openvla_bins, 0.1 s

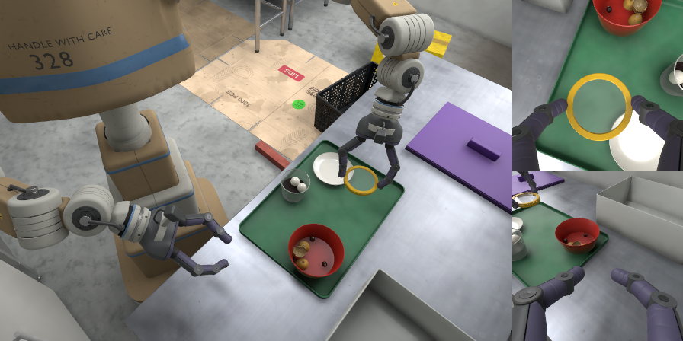R -62 147 627, 85 36 38, -10 82 -57, 29, tips 0 -23 146, 0 23 147. L 242 16 774, -17 88 44, -94 -28 20, 71, tips 0 46 146, 0 -42 146. Base. Camera 734, 1 -57 -82

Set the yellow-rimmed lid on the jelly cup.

128 128 128 128 128 128 60 128 128 128 128 128 128 108 127 128 128 133 136 114 128 128 128 128 128 128 128 128 128
